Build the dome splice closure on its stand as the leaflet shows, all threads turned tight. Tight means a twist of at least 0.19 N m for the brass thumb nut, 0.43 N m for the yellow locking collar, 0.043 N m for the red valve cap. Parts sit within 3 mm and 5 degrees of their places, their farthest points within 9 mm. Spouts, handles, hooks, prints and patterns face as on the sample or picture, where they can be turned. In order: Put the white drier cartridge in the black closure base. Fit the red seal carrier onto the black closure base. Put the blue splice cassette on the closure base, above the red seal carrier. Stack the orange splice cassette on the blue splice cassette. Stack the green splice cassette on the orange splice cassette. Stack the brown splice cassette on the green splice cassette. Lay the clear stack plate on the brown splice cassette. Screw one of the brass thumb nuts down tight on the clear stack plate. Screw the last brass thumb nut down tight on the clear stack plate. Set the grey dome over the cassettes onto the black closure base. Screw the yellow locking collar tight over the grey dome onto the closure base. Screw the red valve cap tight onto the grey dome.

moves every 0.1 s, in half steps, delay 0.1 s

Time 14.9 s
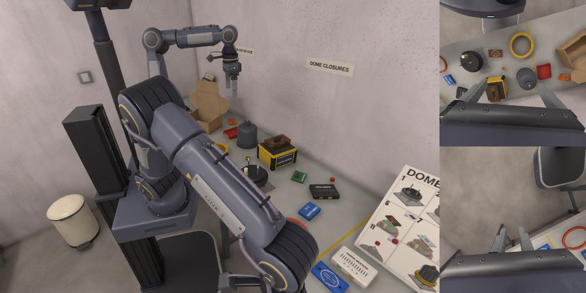C533 R518635289500600500495500600026e468537338 L510584488500600500482500598110e429528501

B510480468
B507487479
B503494489
hold
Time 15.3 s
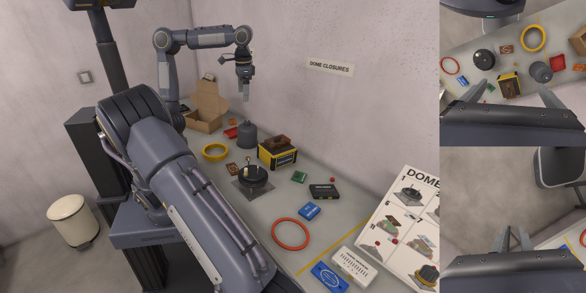C533 R511635274500600500504500600026e465537326 L520584473500600500490500600110e443528491

hold
hold
hold
hold
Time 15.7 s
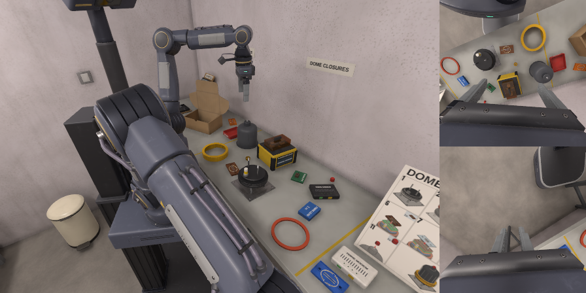C533 R510634275500600500504500600026e464537325 L520584473500600500490500600110e444528491

hold
hold
R506504518500500500503
R518512538
R531522565
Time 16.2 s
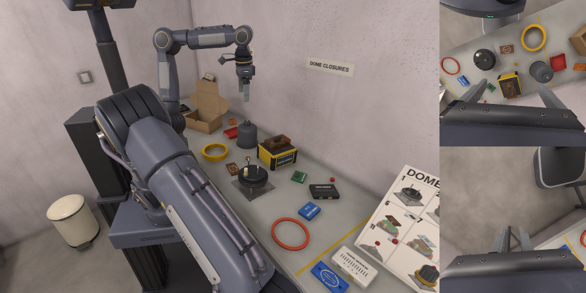C533 R511635276500600500504500600026e465537325 L520584473500600500490500600110e444528491

R540528584500498500500
R546532596
R551534606500498500500
R550532604500498500500
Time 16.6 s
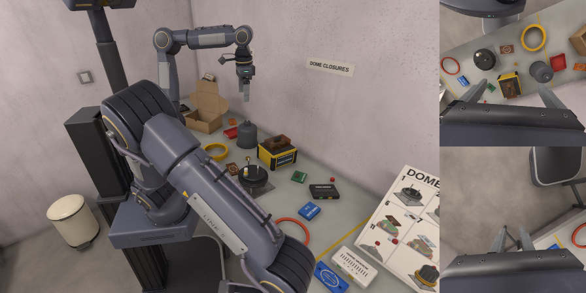C533 R520641293500600500503500600029e467536328 L520584473500600500490500600110e444528491

R553532605500496498500
R550532604
R548532604500498500500
R551532608
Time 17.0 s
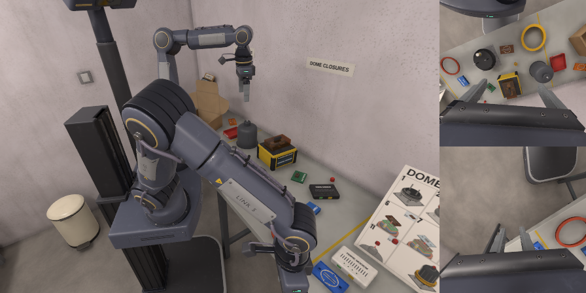C533 R531649315500600500501500600029e474538330 L520584473500600500490500600110e444528491

R552532603500498500500
R550532602
R548534600502498498500
R543538588
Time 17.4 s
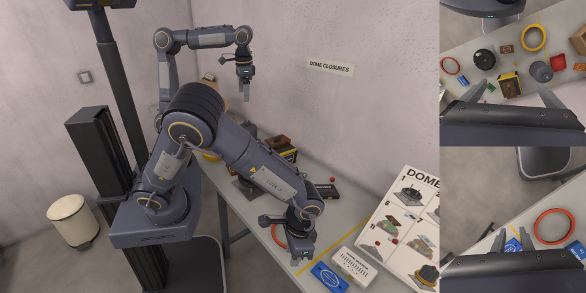C533 R543656338499600499500501600029e488542336 L520584473500600500490500600110e444528491

R533542567500498500500
R518542538500498500500
R505534514
R498518500
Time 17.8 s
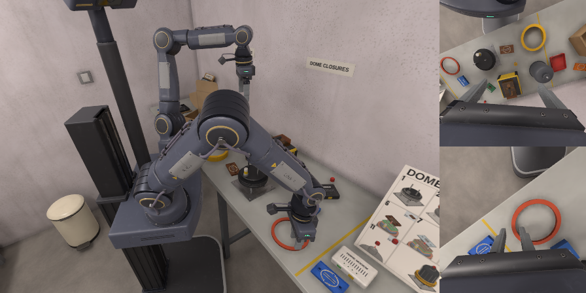C533 R551666353499600500498500600029e501549343 L520584473500600500490500600110e443528491

hold
hold
hold
hold
hold
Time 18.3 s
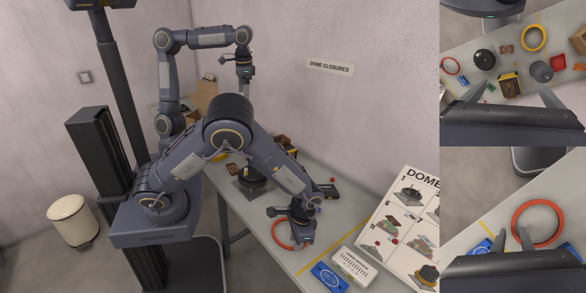C533 R551668353500600500498500600029e501549342 L520584473500600500490500600110e443528491

R498500500
R498500498
hold
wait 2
R500510502
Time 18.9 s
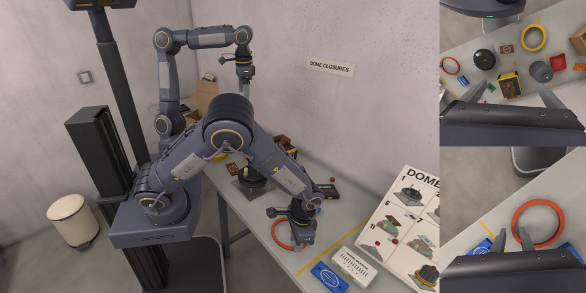C533 R551668352500600500498500600029e501549342 L520584473500600500490500600110e443528491

R502522502
R502526500
R500522500
hold
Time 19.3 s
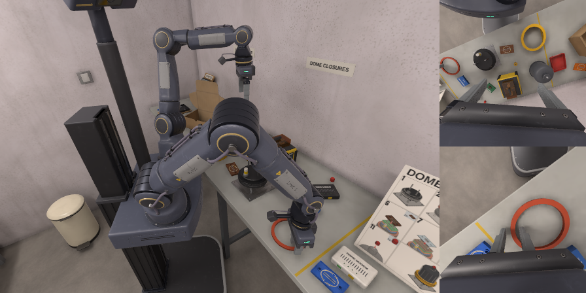C533 R551673353500600500498500600029e504552343 L520584473500600500490500600110e443528491

R498502500
hold
R498498500500500500471
hold
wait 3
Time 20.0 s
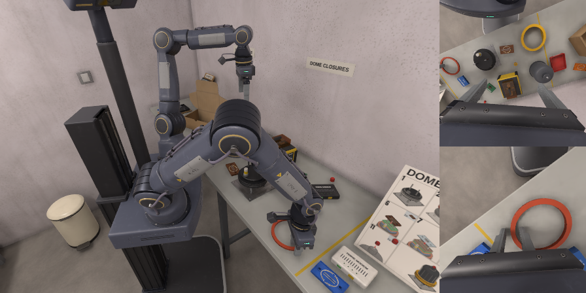C533 R551674353500600500498500600029e505553343 L520584473500600500490500600110e443528491

hold
hold
hold
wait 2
R498480502
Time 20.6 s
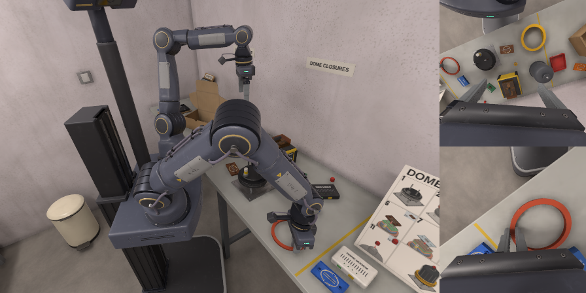C533 R551674353500600500498500600011e505553343 L520584473500600500490500600110e443528491

R497460510500498500500
R493436535500488498500
R488420561500474500500
R486410582500462500500
